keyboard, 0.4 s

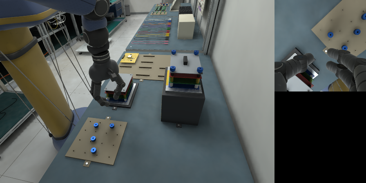R -143 409 479, -1 100 0, -84 -1 -54, 27, tips 0 -26 177, 15 24 178, -15 24 178. Base. Camera 538, -4 62 78, 100 7 0

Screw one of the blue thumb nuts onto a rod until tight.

> a3 f54 s44 i1 q11
